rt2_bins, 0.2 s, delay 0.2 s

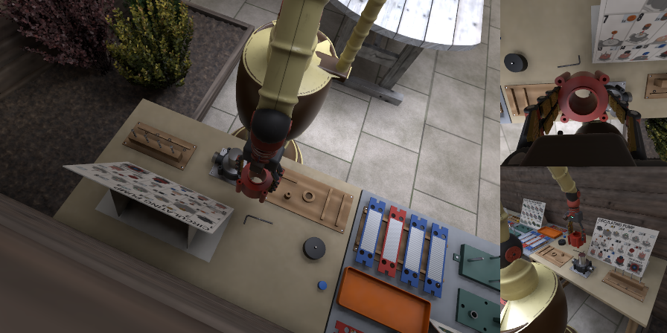R 501 75 992, 1 1 -100, 0 -100 -1, 92. Base. Camera 827 124 1756, -41 -9 -91, -39 92 8

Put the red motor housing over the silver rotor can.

0 108 102 126 128 128 130 93 128 128 128
